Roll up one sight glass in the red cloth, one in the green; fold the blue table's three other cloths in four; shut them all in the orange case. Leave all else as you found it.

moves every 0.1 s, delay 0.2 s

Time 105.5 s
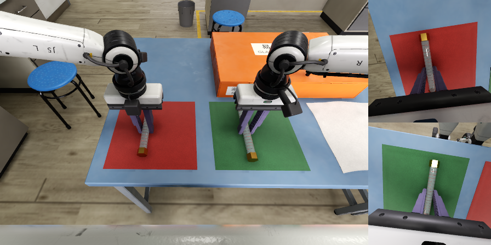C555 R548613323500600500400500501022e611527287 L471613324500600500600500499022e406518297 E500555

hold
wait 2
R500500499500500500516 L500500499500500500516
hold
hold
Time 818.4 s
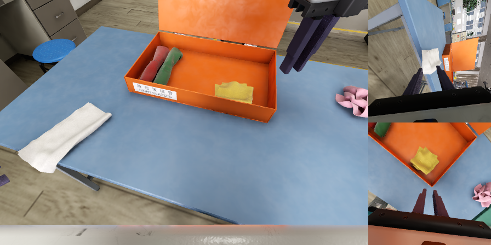C555 R563563335500600500597500526022e610496276 L387604288553534577519406528046e394566176 E500555

L501513502510500493500e501516512
L502511503508500494497e501515512
L502509503507500496497e501513511
L502507502505500497497e500509508
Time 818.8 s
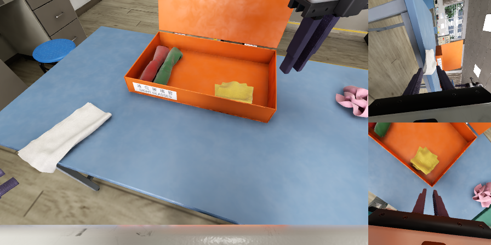C555 R563563335500600500597500526022e610496276 L387610287556514582508401511046e394572180 E500555

L501505501503500498500
hold
hold
hold
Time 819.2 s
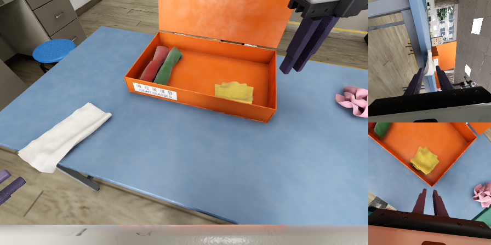C555 R563563335500600500597500526022e610496276 L387614288557504582502400503043e395577184 E500555

L501501502
L502501504e495496501
L504502506e492495502
L505503508500501500500e493497504
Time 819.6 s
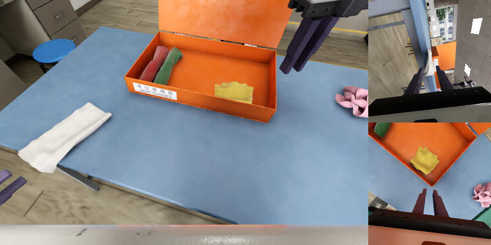C555 R563563335500600500597500526022e610496276 L388614289556504582503400503043e395577184 E500555

L506503510
L506502511
L507502511
L507502511e504508505
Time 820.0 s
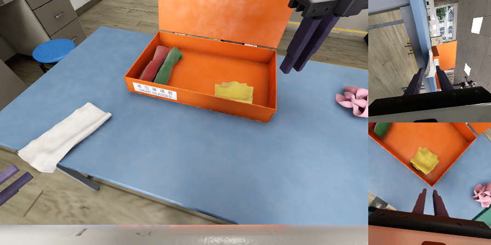C555 R563563335500600500597500526022e610496276 L390615292557504582503400503043e392576185 E500555

L506501510e506510504
L505500508e505508503
L505500507e504506502
L504500506e503505502
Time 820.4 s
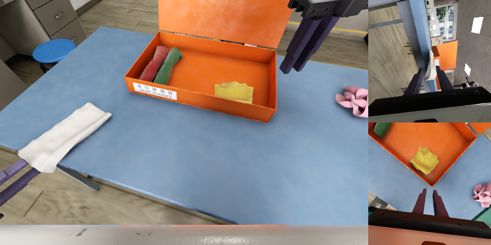C555 R563563335500600500597500526022e610496276 L393615297557504582503400503043e393579187 E500555

L503500504e502503502
Le501501501
L501500501
hold
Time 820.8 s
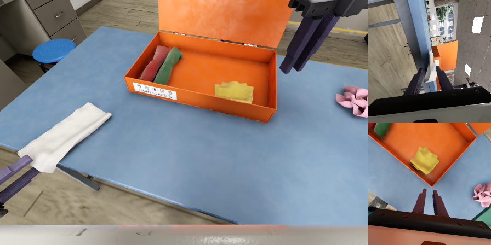C555 R563563335500600500597500526022e610496276 L394615299557504582503400503043e395581188 E500555

L500500500
hold
L500500500499500500491
L500499500
L500498500500500499482
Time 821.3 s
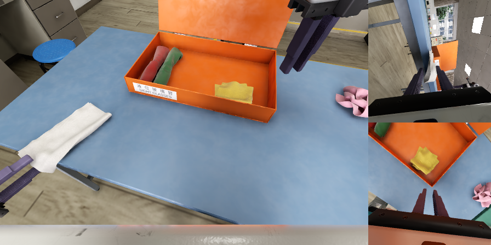C555 R563563335500600500597500526022e610496276 L394615299557504582503400503043e395581188 E500555

L500498500
L500497500500500500477
L500497500500500500500
L500497500
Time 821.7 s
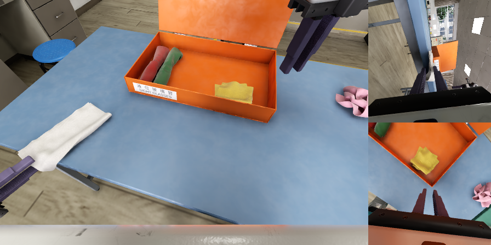C555 R563563335500600500597500526022e610496276 L395614299557504582502400504020e395581188 E500555

hold
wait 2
L500500500500500500490
L500500500500500500490
L500500500500500500490
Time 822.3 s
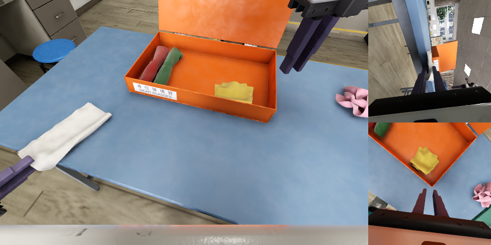C555 R563563335500600500597500526022e610496276 L395614299557504582502400504020e395580188 E500555

L500500500500500500491
L500500500500500500495
L500500500500500500495
L500500500500500500495
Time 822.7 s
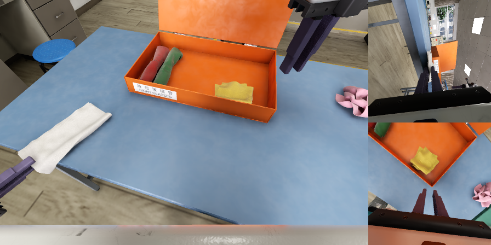C555 R563563335500600500597500526022e610496276 L395614299557504582502400504010e395580188 E500555

hold
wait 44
R500500500500499500500 L500500500
R501500500 L500499500e495494498
R502500500500498500500 L499496499499500501500e492489496
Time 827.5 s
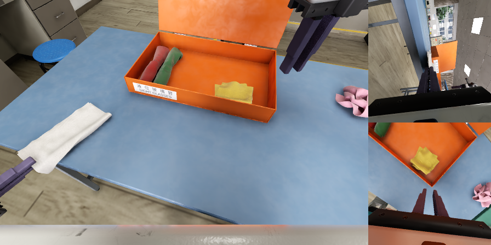C555 R563563335500600500597500526022e610496276 L395613299557503582502400503003e395580188 E500555

R503500500500497500500 L499494499498500502500e492487495
R504500500500496500500 L499491499497500502500e492485494
R504501500500494500500 L500489499497500502500e490482493
R505501500500493500500 L500487500496500503500e487476493
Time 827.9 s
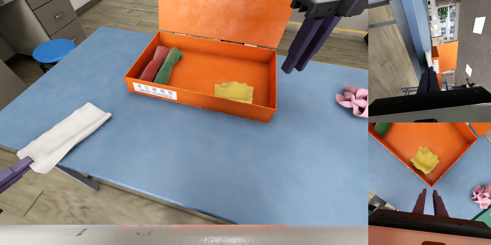C555 R564563335500600500596500529022e610496276 L394612299557506582503400505003e392577186 E500555

R507500500500491500503 L500484502495500504500e484469493
R510500501500488499500 L502480503493500505500
R512501501499486498500 L503477505491500506500
R513501501499485498500 L504474506490500507500
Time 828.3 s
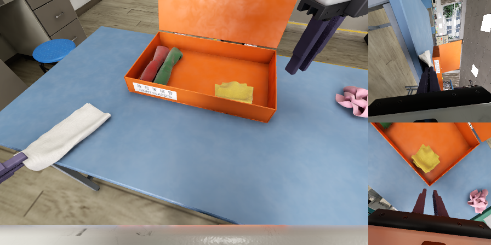C555 R566563335500600500591500541022e612497275 L394605299557515581509401513003e387566183 E500555

R513501502499484498500 L504473507490500507500
R514501501498483497500 L506472508489500507500
R514501501498483497500 L507473510489500507500
R513501502498484497500 L508474511490500507500
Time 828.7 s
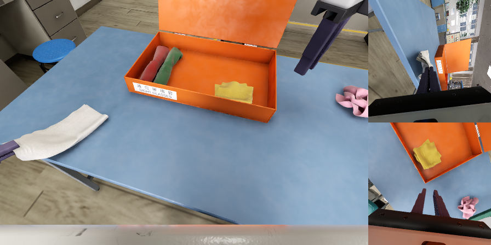C555 R572564335504600499579498561025e613499275 L396594302554534577519406528003e380549182 E500555

R513501502498485497500e500501501 L508475512490500507500e490466514
R513501502498485497500 L509475514490500507500
R514501501498485497503 L509474515491500507500
R514502501497485497500 L511475515491500506500
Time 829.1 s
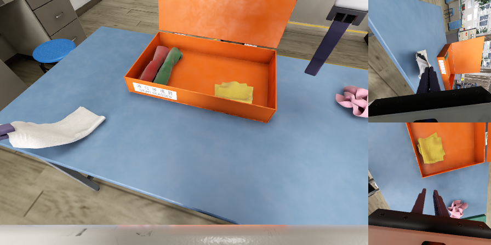C555 R578564336509600497562497579025e613500275 L400583307549552570529414543003e374531186 E500555

R513502502497485497500 L511475515491500506500
R513502502497485496500 L511476517491499506500
R514501502496486496500 L511477518492499506500
R513502502496486497500 L512477518492500505500
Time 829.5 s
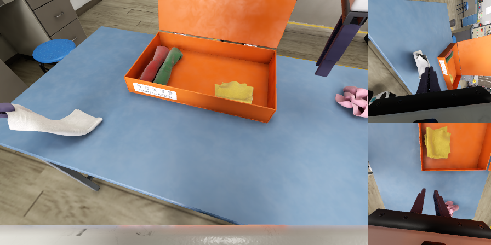C555 R585565337515599496539498592028e614501276 L405571314542568560539427556003e369517199 E500555

R513503503496486497500 L512477518492500505500e487512541
R514503503496486496500e497499502 L513478518492500505500
R514502503496486496500e497498502 L513478518493500505500
R514502503495485496500e497500503 L515479518493499505500
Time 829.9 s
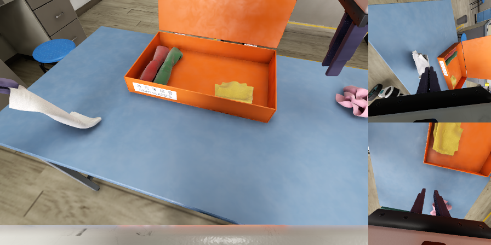C555 R590566338520598493521502598028e613502276 L410562321537577552544436563003e365518212 E500555

R515504503494485496500e496502506 L516480517494498504500
R515505505493485496500e495502507 L518481517495497504500
R515505505493485495500 L520482516495497503500
R515506505492485495500 L522482516495498503500
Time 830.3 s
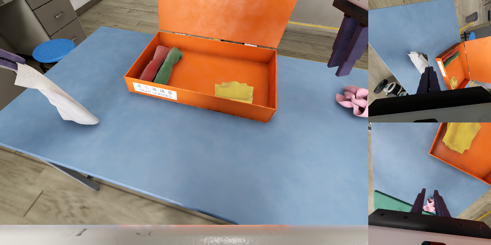C555 R597567339529595490496511599028e611502279 L417552330530585544547447571003e364536246 E500555

R514506505492486495500 L522483515495498504500e522494551
R514505505493485495500e495502505 L522482515495497504500e520482540
R514505504493486496500 L520483514496497503500e517477531
R509502503496492497500e497499504 L512489509e510484516
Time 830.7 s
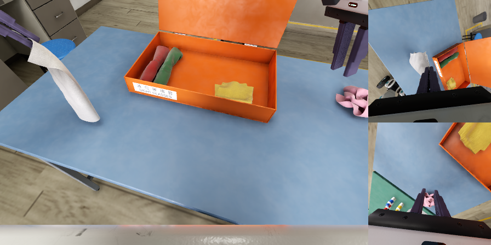C555 R602570341537592487479523595028e609503281 L425545336524589539546454576003e372537265 E500555

R503501501498497499500e498501501
hold
L500500500500500500500
L501500500
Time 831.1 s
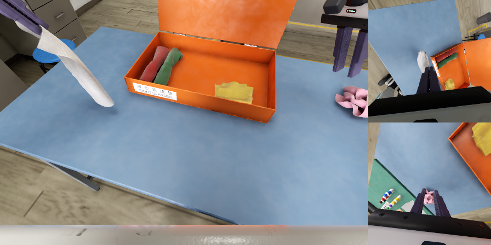C555 R606571342541590486469529591028e608504283 L429542339522590537546457578003e377531273 E500555

hold
hold
R505502502497494498500e499500500 L511493506498499501500e508486510
R512505505494489496500e496503505 L522486512496498502500e517473520
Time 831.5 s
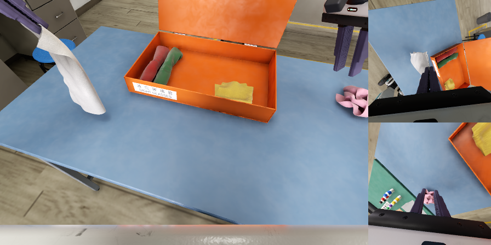C555 R606570342541590486469529591028e607504283 L430542339522591537546457578003e377531273 E500555

R514507506493488495500 L529486515497497502500e520471520
R513507505492488495500 L530491514498497502500e519474516
R511505505492490496500 L531494513499497501500e519476514
R510506505492491496500 L534496512500497500500e520481514
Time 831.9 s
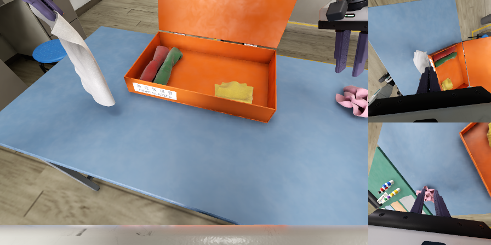C555 R611573344550585484456540581028e605505286 L441537344518593533544463582003e385519281 E500555

R510507504492491496500 L536498512500497500500e523486516
R510506504492492496500 L536498512501497500500e524492517
R510506505492492496500 L536498512501496499500e526493517
R510506505492492496500 L536499512500496499500
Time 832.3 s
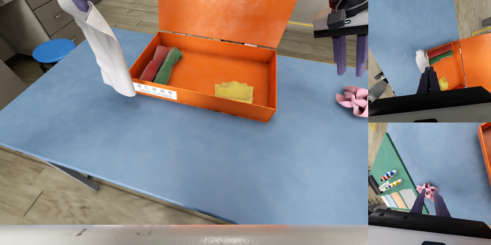C555 R615575346556581481450551570028e603507288 L454536349516593533541464584003e392513286 E500555

R510507504492491496500 L536499512500497500500
R510506505493491496500 L536498512501497500500
R510506505493492496500 L535498512501497500500
R510506505492492496500 L534499511500497500500
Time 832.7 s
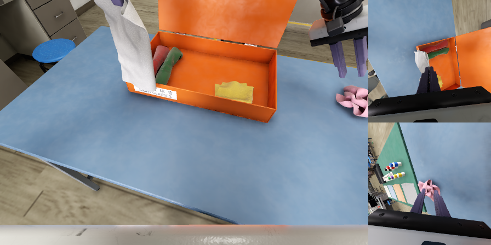C555 R619578348563575479445562556028e599510292 L470535354514593534536463586003e405510294 E500555

R510507505492492496500 L533499511500497499500
R510508505493493496500 L530499510501497499500
R510508504494495496500 L526500509
R510509504493495496500 L524501508501498500500
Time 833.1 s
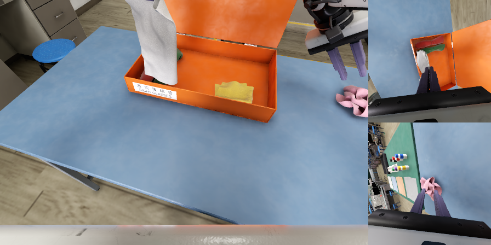C555 R624581350570568478443572540028e595514295 L486534360513593535531463588003e422506299 E500555

R511509505493495496500e496518506 L522501507501498500500
R511509504494496496500e497518505 L521501506501498500500
R511510503494496496500e494514505 L521502506
R510509504494496497500 L519503506501499499500
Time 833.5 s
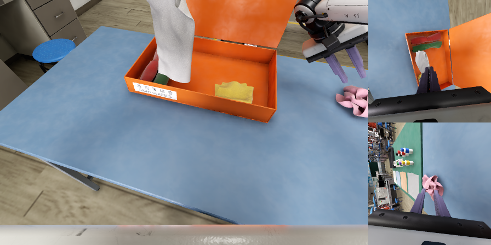C555 R629585352575561476445578529028e593521298 L496535363511593536529463588003e432505300 E500555

R509508504495497497500 L515507505501498499500
R507506503496497497500 L511511504
R505505502497497498500e499509502 L507516502
R505504501498499499500e500508500 L502519501
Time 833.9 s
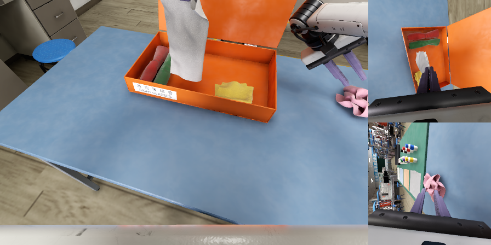C555 R633589353579556476448583521028e590525300 L502537365511592537527462588003e437505301 E500555

R504504500499499499500e501507501 L500519500
R503503500499499499500 L500517500
R502502500499499499500 L500512500
R502501500 L500507500
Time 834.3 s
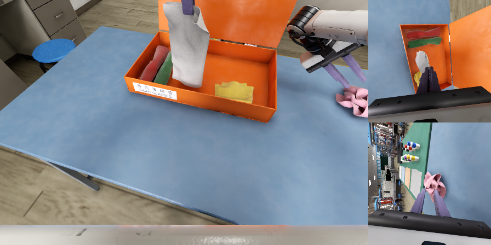C555 R635590354581554476449584517028e589529300 L503546365511592537527461588003e436510302 E500555

hold
hold
hold
hold
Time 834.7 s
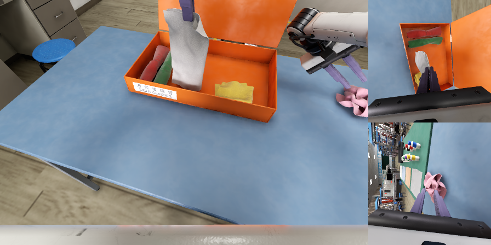C555 R635590354581553476449585516028e590529300 L503548365511592537527461588003e436511303 E500555

hold
hold
hold
hold
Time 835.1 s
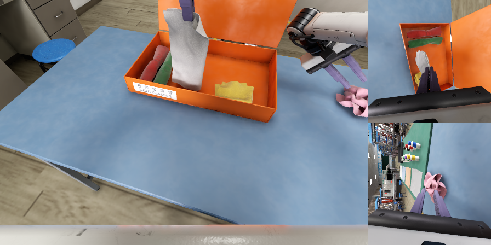C555 R635590354581553476449585516028e590529300 L503548365511592537527461588003e436511303 E500555

hold
hold
hold
hold
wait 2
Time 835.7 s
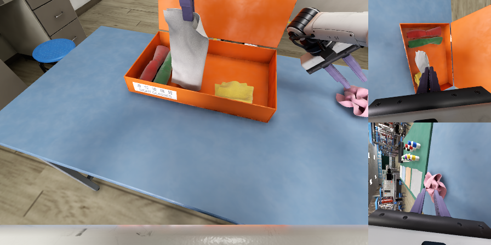C555 R635590354581553476449585516028e590529300 L503548365511592537527461588003e436511303 E500555

L500501499
L499503499501500500500
L499506499
L499509499502500500500
L500512501503500499500
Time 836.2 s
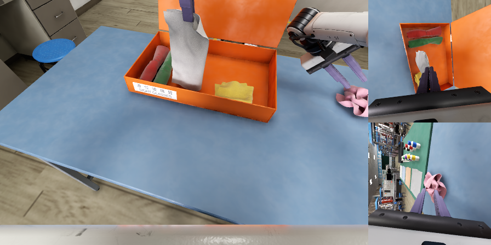C555 R635590354581553476449585516028e589529300 L503548365511592537527461588003e435511303 E500555

L500514504503500499500
L501515507503500499500
L503516509504500499500
L504516512505500498500
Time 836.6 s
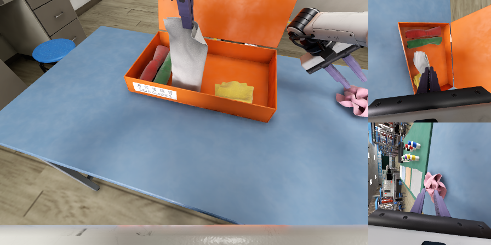C555 R635590354581553476449585516028e590529300 L503554366512590541526457586003e432515304 E500555

L504517514505500498500
L504517516506500499500
L505517516506500499500
L506517516505500498500
